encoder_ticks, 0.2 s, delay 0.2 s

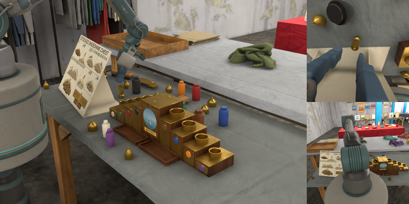R joints -22 66 73 17 59 -150, 558 279 817, -36 13 -92, -33 -94 0, 43. Torso joints 252. Base. Camera 45 -1201 1340, 39 84 -38, 90 -43 -3
1800,2797,2884,2243,2718,342,43,252,0,0,2048

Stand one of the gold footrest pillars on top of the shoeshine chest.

1799,2801,2885,2243,2710,342,43,252,0,0,2048
